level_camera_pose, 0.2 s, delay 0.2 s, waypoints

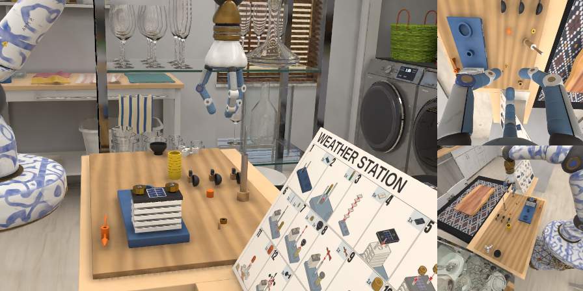R 19 209 1060, 0 100 -1, 98 0 -22, 38, tips 0 -27 147, 23 13 146, -23 14 146. Base. Camera 1336, 1 27 96, 100 -3 0
R505552515500600499598500478038t500500500i500500500m500500500 B500500500

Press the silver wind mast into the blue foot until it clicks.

R515553526500600499584501554037
